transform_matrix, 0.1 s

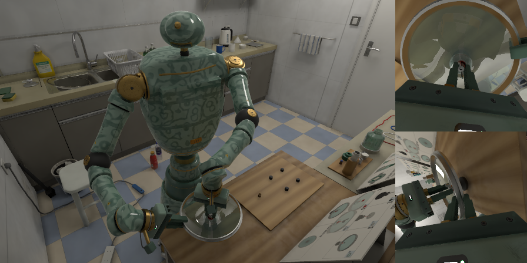R 473 -217 81, 9 85 -51, -2 -51 -86, 15. L 483 -109 72, 0 0 -100, -70 -72 0, 15. Base. Camera 916 -378 771, -74 37 -56, 46 89 -1
right matrix: 0.996 -0.016 0.087 0.473 -0.083 -0.512 0.855 -0.217 0.031 -0.859 -0.511 0.081; gripper: 0.015
left matrix: 0.715 -0.699 0.003 0.483 -0.699 -0.715 0.002 -0.109 0.001 -0.003 -1.000 0.072; gripper: 0.015
base: 0.000 0.000 0.000

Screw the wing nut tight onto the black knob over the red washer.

right matrix: 0.996 -0.016 0.089 0.473 -0.085 -0.511 0.856 -0.217 0.031 -0.860 -0.510 0.081; gripper: 0.000
left matrix: 0.320 -0.947 0.002 0.482 -0.947 -0.320 0.013 -0.107 -0.011 -0.006 -1.000 0.069; gripper: 0.000
